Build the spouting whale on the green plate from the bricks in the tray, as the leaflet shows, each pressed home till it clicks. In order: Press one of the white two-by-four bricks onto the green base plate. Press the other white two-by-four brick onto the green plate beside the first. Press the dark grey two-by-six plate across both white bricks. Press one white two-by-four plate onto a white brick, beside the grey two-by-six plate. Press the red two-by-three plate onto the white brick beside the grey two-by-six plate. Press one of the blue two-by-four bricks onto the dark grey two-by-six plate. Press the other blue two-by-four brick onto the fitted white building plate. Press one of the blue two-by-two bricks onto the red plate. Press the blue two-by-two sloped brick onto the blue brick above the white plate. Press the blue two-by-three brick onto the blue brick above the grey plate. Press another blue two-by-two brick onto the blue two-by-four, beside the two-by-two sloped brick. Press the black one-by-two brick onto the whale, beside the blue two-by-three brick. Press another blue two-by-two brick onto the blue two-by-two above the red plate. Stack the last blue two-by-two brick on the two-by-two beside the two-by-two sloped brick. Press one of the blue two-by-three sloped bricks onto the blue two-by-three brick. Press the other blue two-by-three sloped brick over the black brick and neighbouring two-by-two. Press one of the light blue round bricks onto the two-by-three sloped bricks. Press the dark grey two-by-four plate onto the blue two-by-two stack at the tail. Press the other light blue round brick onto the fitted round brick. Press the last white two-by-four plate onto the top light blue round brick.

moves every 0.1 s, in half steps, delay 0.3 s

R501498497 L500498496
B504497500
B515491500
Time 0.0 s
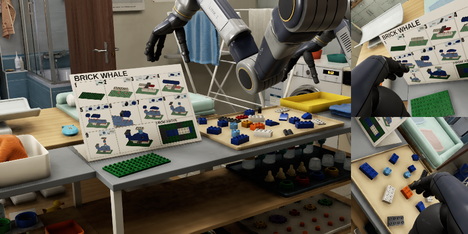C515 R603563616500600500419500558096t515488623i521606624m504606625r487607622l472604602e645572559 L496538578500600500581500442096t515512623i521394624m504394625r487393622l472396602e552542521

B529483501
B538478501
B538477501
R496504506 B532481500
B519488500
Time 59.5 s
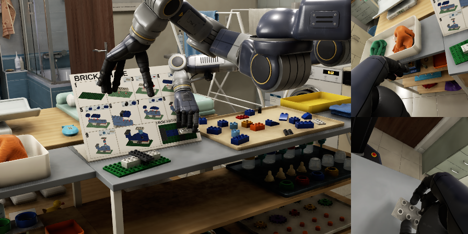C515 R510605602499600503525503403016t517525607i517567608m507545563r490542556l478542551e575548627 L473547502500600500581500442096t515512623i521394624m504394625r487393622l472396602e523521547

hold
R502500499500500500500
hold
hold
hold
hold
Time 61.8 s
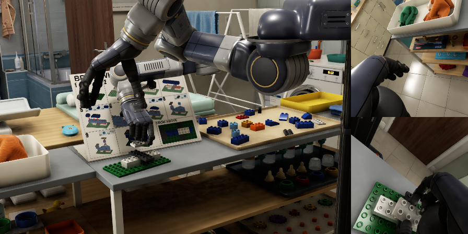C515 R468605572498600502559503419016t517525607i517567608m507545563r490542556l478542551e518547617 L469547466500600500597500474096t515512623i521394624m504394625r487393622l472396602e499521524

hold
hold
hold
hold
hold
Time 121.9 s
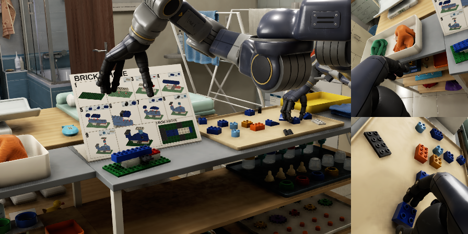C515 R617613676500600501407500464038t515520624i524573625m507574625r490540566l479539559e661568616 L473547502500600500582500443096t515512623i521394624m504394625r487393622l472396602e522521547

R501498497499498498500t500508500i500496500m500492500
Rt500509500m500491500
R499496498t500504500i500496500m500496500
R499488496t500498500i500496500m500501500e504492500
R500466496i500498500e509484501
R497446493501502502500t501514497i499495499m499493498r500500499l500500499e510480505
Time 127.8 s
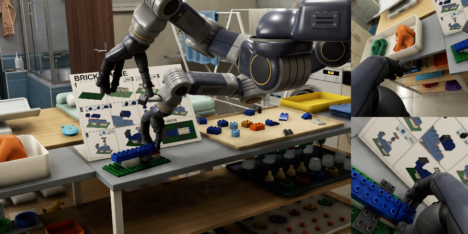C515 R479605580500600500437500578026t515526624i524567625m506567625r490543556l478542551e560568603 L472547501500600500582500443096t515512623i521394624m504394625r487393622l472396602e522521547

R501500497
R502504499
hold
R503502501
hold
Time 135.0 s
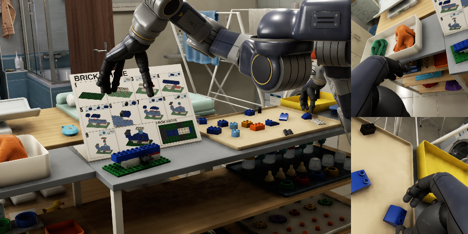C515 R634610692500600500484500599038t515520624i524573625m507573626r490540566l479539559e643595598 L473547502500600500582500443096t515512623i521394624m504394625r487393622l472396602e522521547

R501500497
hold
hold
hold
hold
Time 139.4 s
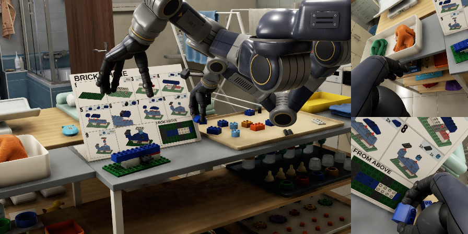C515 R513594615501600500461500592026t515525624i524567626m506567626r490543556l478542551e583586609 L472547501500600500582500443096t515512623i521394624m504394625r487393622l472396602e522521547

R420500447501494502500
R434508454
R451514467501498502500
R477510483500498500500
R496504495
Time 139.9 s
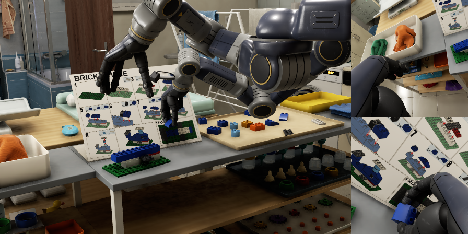C515 R488594599500600500456500590026t515525624i524567626m506567626r490543556l478542551e566577601 L472547501500600500582500443096t515512623i521394624m504394625r487393622l472396602e522521547

hold
hold
R502498499
hold
B501502505
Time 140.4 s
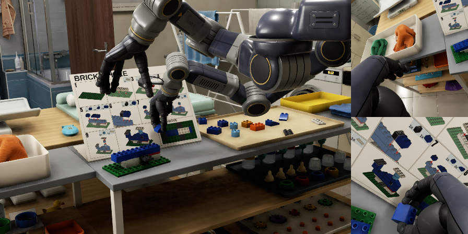C515 R485596596501600500456500590026t515525624i524567626m506567626r490543556l478542551e564576599 L472547501500600500582500443096t515512623i521394624m504394625r487393622l472396602e522521547

B504506519
B507512537
B509517551
B509519555
B508516549
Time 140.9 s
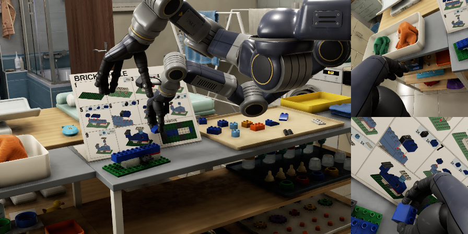C515 R478596589500600499451501587026t515525624i524567626m506567626r490543556l478542551e556576596 L471547494500600499585500447096t515512623i521394624m504394625r487393622l472396602e517521541

Rt502519494i498490497 B506511535
B503505517
hold
Rt503523493i499489497m500489496
Rt503526492i499488496m500487495
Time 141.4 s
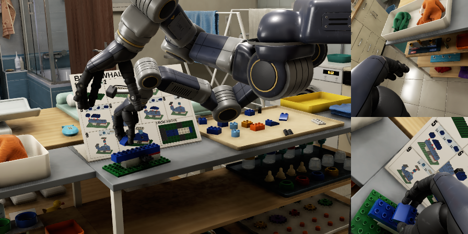C515 R460596564501600500438500578026t515525624i523567625m506566626r490543556l478542551e537576584 L467547468500600500592500461096t515512623i521394624m504394625r487393622l472396602e507521524

Rt503527491i499487496
hold
hold
hold
Rt503525492i498488496
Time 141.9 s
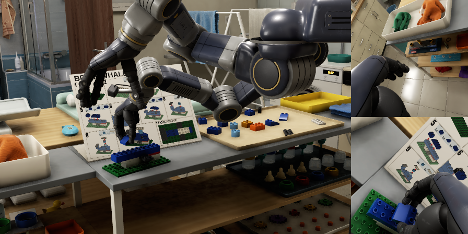C515 R461596565501600500438500579026t515525624i524566625m507566625r490543556l478542551e537576584 L468547469500600500592500461096t515512623i521394624m504394625r487393622l472396602e507521524

hold
R502500499t503524493i498489497m499488496
R503512501
R501524504
R501524504
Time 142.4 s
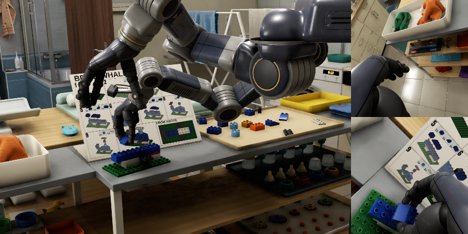C515 R461596565500600500438500579026t515525624i524567625m507566626r490543556l478542551e537576584 L468547469500600500592500461096t515512623i521394624m504394625r487393622l472396602e507521524

R503518501t502522494i498489497m499489496
R503512501
R503508501t502521494i499490497
R503504501
Rm499490496
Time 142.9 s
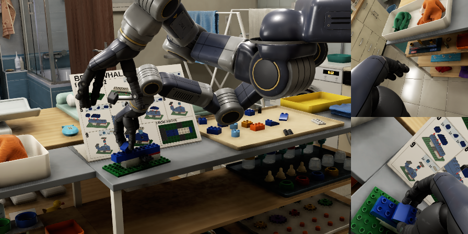C515 R461601565501600500438500579026t515525624i523567625m507566626r490543556l478542551e539578584 L468547469500600500592500461096t515512623i521394624m504394625r487393622l472396602e507521524

hold
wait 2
R502502499
R502506499t503531489i498485496m499484494
R502518499t504535486i497483494m499482492
R503528501500498500500t505536486i497482494
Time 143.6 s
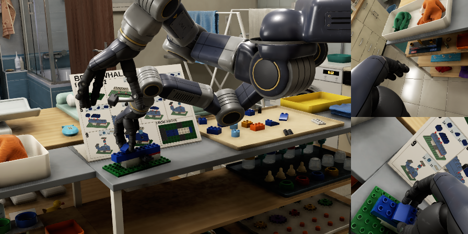C515 R461602566500600500438500579026t515525624i524567625m507567626r490543556l478542551e539579584 L468547469500600500592500461096t515512623i521394624m504394625r487393622l472396602e507521524

R503524501
R504520500499500498500t505536486i498483495m499482493
R503514501
R503506501
hold
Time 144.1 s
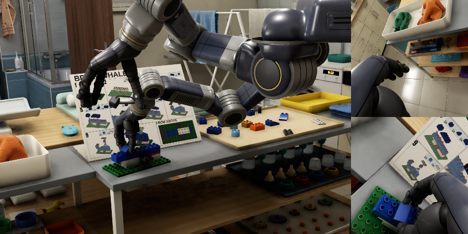C515 R460603565499600500437499578025t514526624i523566625m507566625r490543556l478542551e540580584 L468547469500600500592500461096t515512623i521394624m504394625r487393622l472396602e507521524

R504506500
hold
Rt504535487i498484495m499483493
Rt503526492i499488497m499487495
R502504499t501509498i500496499m500495499
R502502499t500499500i500501500m500501500
Rt500498500i500502500m500502500
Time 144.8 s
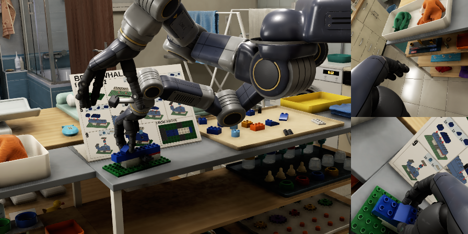C515 R460603566500600500438500578027t514524625i524566625m507566626r490543556l478542551e540579584 L468547469500600500592500461096t515512623i521394624m504394625r487393622l472396602e507521524

R504500499t500497500i499503500m500503500
R504496499t500497500i500504500m500504500
R503488501t501496500i500506500m500506500r500500503l500499501
R503466501t501498500i500504500r500499504l501498505
R502450499i500502500r500498507l500499504
R502462499t500501500r500499504l500499503
Rm500500499r500501503l500500502
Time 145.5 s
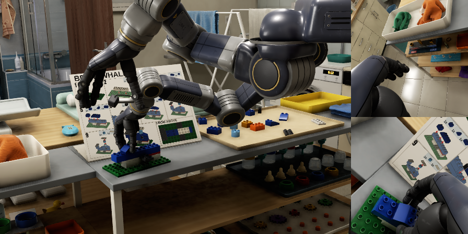C515 R461600566500600500438500578039t515519625i523573625m507573626r490542558l478541553e539578584 L468547469500600500592500461096t515512623i521394624m504394625r487393622l472396602e507521524

Rr500500502
R502498499r500500502l500500502
hold
Rr500500502l500500502
R503500501
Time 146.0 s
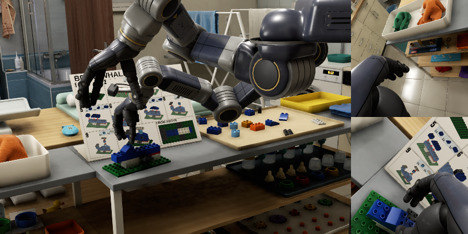C515 R461595566500600500438500578038t515520625i523573625m507574625r490541564l478540558e538576584 L468547469500600500592500461096t515512623i521394624m504394625r487393622l472396602e507521524

Rr500499501l501500501
Rr500499501
Rl501499501
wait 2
Re497488516
Re494476530
R503498501e493466537
Re493462537
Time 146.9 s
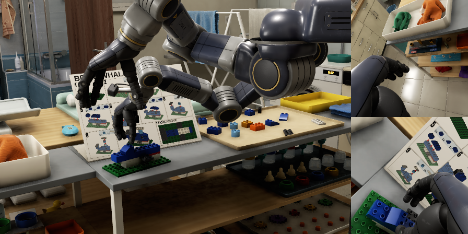C515 R461595566500600500437500578038t515520625i523573625m507574625r490540566l479539560e537575585 L468547469500600500592500461096t515512623i521394624m504394625r487393622l472396602e507521524

Re492458535
Re491456533
Re492458529
hold
hold
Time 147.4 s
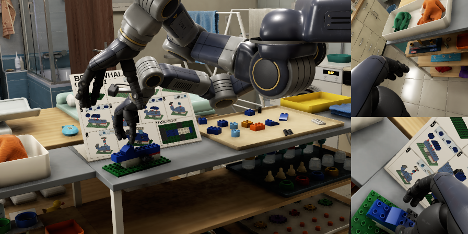C515 R461595566500600500438500578038t515520625i523573625m507574625r490540566l479539560e535565594 L468547469500600500592500461096t515512623i521394624m504394625r487393622l472396602e507521524

hold
R525486499501492502500
R549474501501482502500e524504536
R570474504500472500500e538508550
R583482505499466498500e551518556
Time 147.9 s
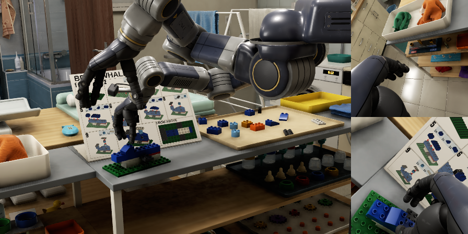C515 R464593566499600500434499575038t515520625i523573625m507574625r490540566l479539560e535563598 L468547469500600500592500461096t515512623i521394624m504394625r487393622l472396602e507521524

R593492508500464500500e564526557
R595502509500462500500e575528557
R595506514499462498500e585528556
R595508520499462498500e596528552
R593510527499462498500e610526548
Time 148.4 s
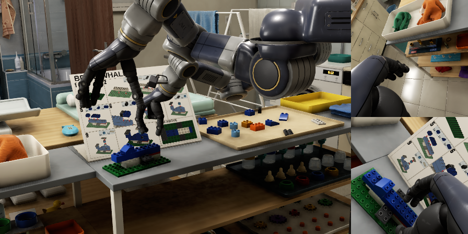C515 R484591567499600500415499553038t515520625i523573625m507574625r490540566l479539560e551568612 L468547469500600500592500461096t515512623i521394624m504394625r487393622l472396602e507521524

R591510532500462500500e625522543
R588508540500462500500e641516535
R582508548499462498500e651508522
R577510557499462498500e658500507
R571510563500462500500e659488492
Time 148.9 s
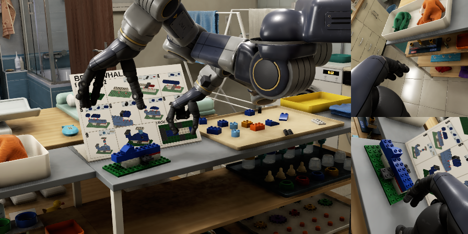C515 R511594576499600500401499516038t515520625i523573625m507574625r490540566l479539560e583574624 L468547470500600500592500461096t515512623i521394624m504394625r487393622l472396602e507521524

R562508573502462499500e643478483
R554508580502462499500
R545508586500462500500
R536508589500462500500
R525508591500462500500
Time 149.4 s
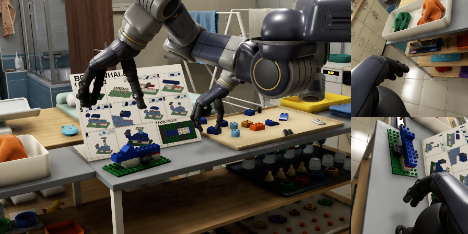C515 R527596593500600500401500484038t515520625i523573625m507574625r490540566l479539560e622571622 L468547470500600500592500461096t515512623i521394624m504394625r487393622l472396602e507521524

R517508592500460500500
R511510592502460499500
R504510590503460501500
R498508591501462502500e453478535
R494508592500462500500e443468541
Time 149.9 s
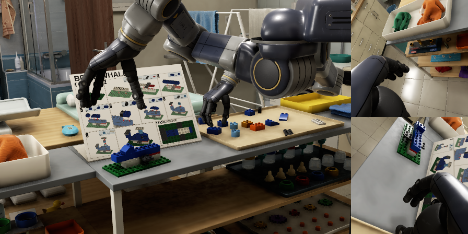C515 R534599618500600499413499450038t515520625i523573625m507574625r490540566l479539560e628566621 L468547470500600500592500461096t515512623i521394624m504394625r487393622l472396602e507521524

R491508589502462499500
R488510581503462501500
R489514566503470501500
R491514550502478499500
R497510527
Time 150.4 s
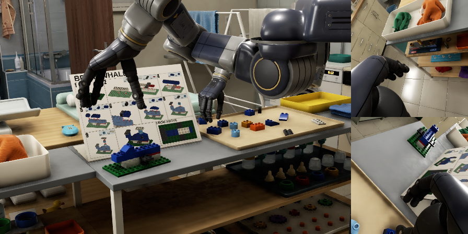C515 R532602643499600499436499423038t515520625i523573625m507574625r490540566l479539560e613559631 L468547470500600500592500461096t515512623i521394624m504394625r487393622l472396602e507521524

R500502506
hold
hold
hold
hold
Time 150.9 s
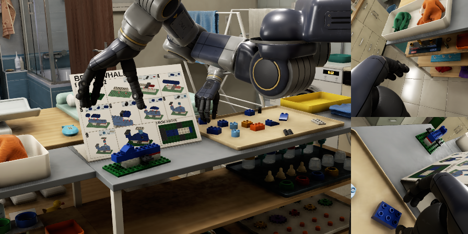C515 R530604650499600499444499417038t515520625i523573625m507574625r490540566l479539560e606557633 L468547470500600500592500461096t515512623i521394624m504394625r487393622l472396602e507521524

hold
R500498496
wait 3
R514514491
R526530484502500499500e524514491
R521538488
R509536495
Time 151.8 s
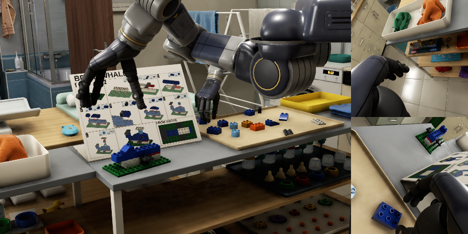C515 R530604650500600500444499417038t515520625i523573625m507574625r490540566l479539560e607558633 L468547470500600500592500461096t515512623i521394624m504394625r487393622l472396602e507521524

R501528497
R499516498
hold
hold
hold
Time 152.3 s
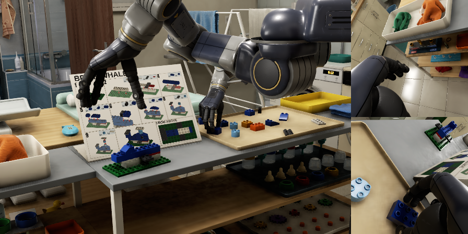C515 R534613648500600500444500417038t515520625i523573625m507574625r490540566l479539560e609562631 L468547470500600500592500461096t515512623i521394624m504394625r487393622l472396602e507521524

hold
hold
hold
R501496497
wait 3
R501498497500498500500t500506500i500495500m500492500
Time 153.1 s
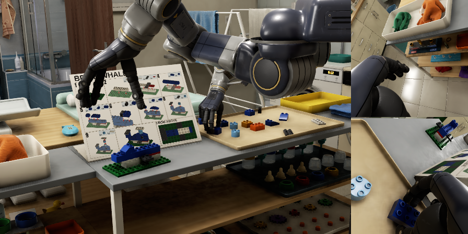C515 R534613648500600500444500417038t515520625i523573625m507574625r490540566l479539560e609562631 L468547470500600500592500461096t515512623i521394624m504394625r487393622l472396602e507521524

Rm500491500
R501496497t500506500i500495500m500496500
R501488497t500501500i500495500
R501466497t500508498i500497499m500497499r500500499
R500444494500502500500t502521494i499491498m499489497r500500497l500500498e505476509
R495446476500508500500t504533488i498486495m499484494l501500497e516484503
